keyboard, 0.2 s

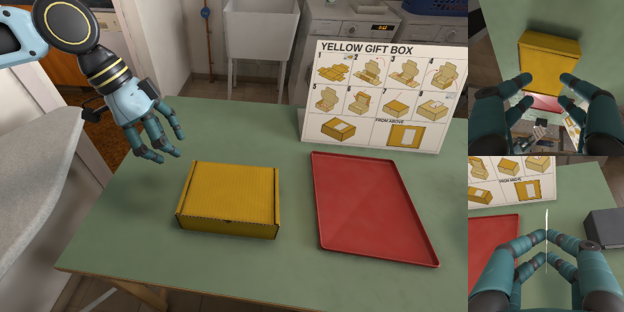R 553 302 228, 10 70 71, 98 7 -21, 0, tips 19 -6 130, 19 6 129, -19 6 129, -19 -6 129. L -127 293 300, 41 91 -8, -4 11 99, 35, tips 19 25 131, 19 -26 131, -19 -26 131, -19 25 131. Base. Head 8 47. Camera 493, 0 73 68, 100 0 0

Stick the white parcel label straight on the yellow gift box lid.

R> a42 w5 k2 q14 l15
